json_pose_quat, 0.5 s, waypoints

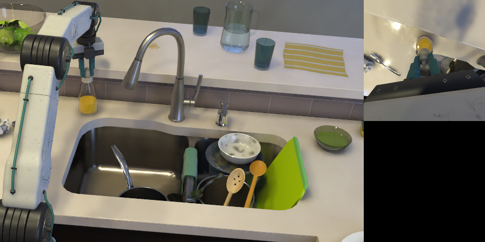R 944 -58 157, 1 0 -100, 49 -87 1, 22. Camera -731 -399 1098, 83 0 -55, 4 -100 7
{"arm": {"position": [0.944, -0.058, 0.157], "rotation": [0.001, 0.968, 0.252, 0.006], "gripper": 0.022}}

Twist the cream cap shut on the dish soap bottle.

{"arm": {"position": [0.946, -0.058, 0.156], "rotation": [0.001, 0.971, 0.238, 0.006], "gripper": 0.000}}
